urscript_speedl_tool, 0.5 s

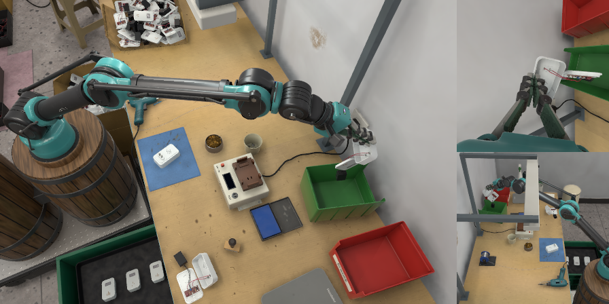R 373 690 472, 85 51 -10, -51 86 4, 1. Camera 1028, -1 85 53, 100 1 0

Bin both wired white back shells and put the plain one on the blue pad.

speedl(in_tool([-0.003, 0.155, 0.120, -0.15, 0.00, 0.03]), a=5)
rq_move(254)
